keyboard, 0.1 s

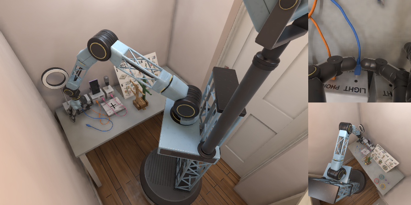R -483 1063 822, 2 100 8, -78 7 -62, 6, tips 0 -18 158, 30 94 177, 0 11 160, -30 93 176. Camera 1902, 5 74 67, 100 -7 0

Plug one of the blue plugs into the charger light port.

> a1 w2 x6
